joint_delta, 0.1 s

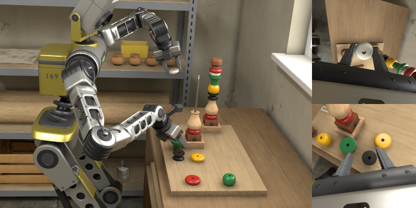R joints 35 59 -55 129 -132 53 20, 416 -132 96, 49 47 -74, 69 -72 0, 60. L joints 110 51 -92 128 -95 102 -18, 394 216 270, 34 24 -91, 94 -7 34, 44. Torso joints 366. Base. Camera 311 -1813 921, 1 93 -37, 100 1 5

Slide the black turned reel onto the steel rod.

R476517495479501459475500 L500500500500500500500490 B500500500
